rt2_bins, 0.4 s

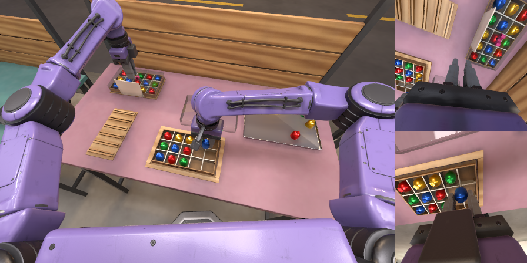R 400 -43 938, 0 -1 -100, -25 -97 1, 31. L 672 243 1032, 0 0 -100, 100 -8 0, 17. Base. Head -2 58. Camera 119 -2 1461, 53 -2 -85, -3 -100 0

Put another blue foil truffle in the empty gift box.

0 123 139 96 128 128 128 187 128 128 128 128 128 128 209 128 128 128 128 128
